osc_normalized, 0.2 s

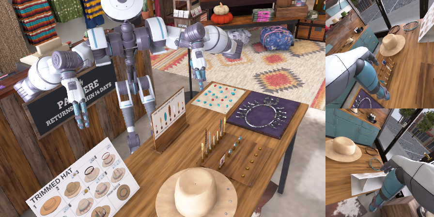R 720 -326 387, 0 0 -100, 100 0 0, 119, tips 21 -14 152, 30 130 154, 6 130 155. L 605 262 353, 0 1 -100, -99 10 1, 72, tips 22 7 153, 22 -115 154, 8 -54 93. Base. Camera 1797 -196 1067, -81 17 -56, 27 96 -10

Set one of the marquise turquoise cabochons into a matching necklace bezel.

[0.000, 0.000, 0.000, 0.000, 0.000, 0.000, -1.00, 0.000, 0.000, 0.000, 0.000, 0.000, 0.000, 0.000, 0.000, 0.000, -0.107, 0.118, -0.168, 0.001, 0.001, -0.165, 0.02, -0.002, -0.041, -0.001, -0.003, 0.041, -0.001, 0.000, 0.000, 0.000, 0.000, 0.000, 0.000]
